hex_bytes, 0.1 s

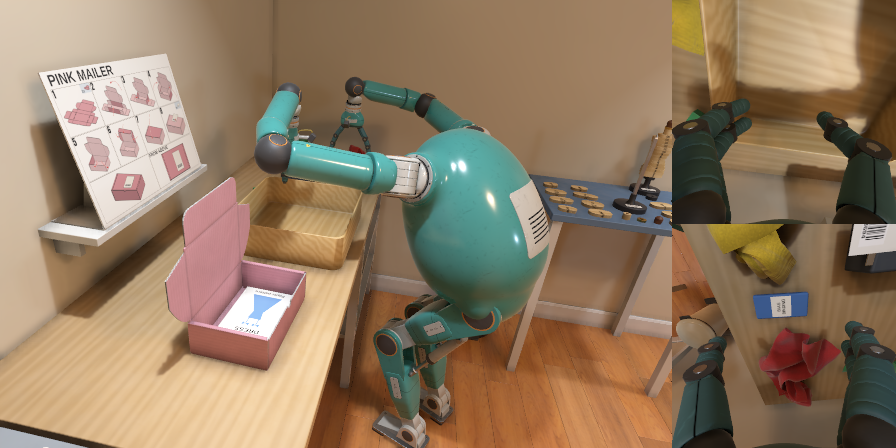R 92 494 1718, 2 99 11, -96 -1 28, 126, tips 0 -75 146, 12 74 147, -12 74 147. L -116 473 1315, 1 100 0, -7 0 -100, 74, tips 0 46 146, 12 -45 146, -12 -45 147. Base. Camera 635, 3 44 90, 100 -7 0

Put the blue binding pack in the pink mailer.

8067FD83080080080000080080080080080080080080080076B6F27CE81481D79269E8008008008008008008008008008037FC7FF
